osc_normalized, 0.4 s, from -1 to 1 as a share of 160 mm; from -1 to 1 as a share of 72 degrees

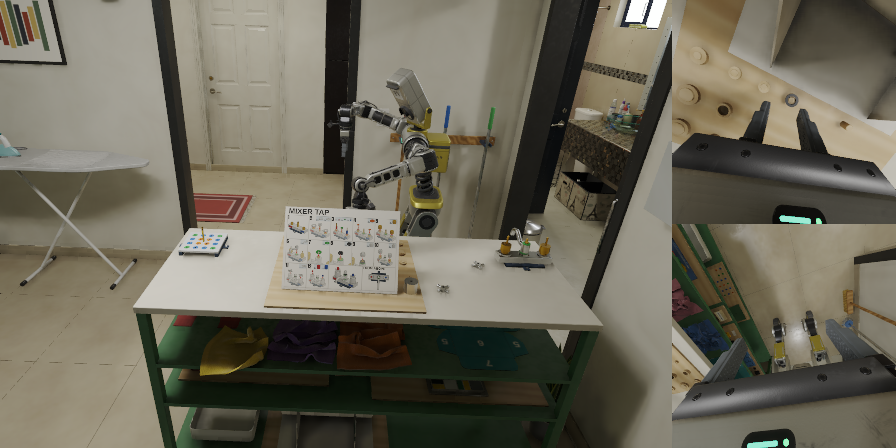R 404 8 263, 0 0 -100, 0 -100 0, 110. L 278 679 118, -8 24 -97, 95 30 0, 38. Base. Camera 245 2219 927, 8 -89 -44, -99 -10 3

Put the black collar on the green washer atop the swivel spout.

[0.000, 0.000, 0.000, 0.000, 0.000, 0.000, -1.00, 0.072, 0.150, -0.155, 0.000, 0.000, 0.000, 0.31, 0.000, 0.000, 0.000]
